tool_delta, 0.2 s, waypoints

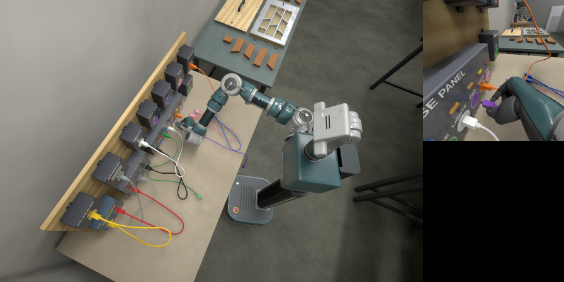R -86 1127 585, -58 77 25, 40 1 91, 1, tips 16 36 124, 16 60 125, 7 45 62, -10 43 56, -22 42 51. Base. Camera 1211, 8 91 40, 100 -9 0

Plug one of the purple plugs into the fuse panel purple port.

R500500500500500500499t502514495i502486495m500500500r500500500l500500500
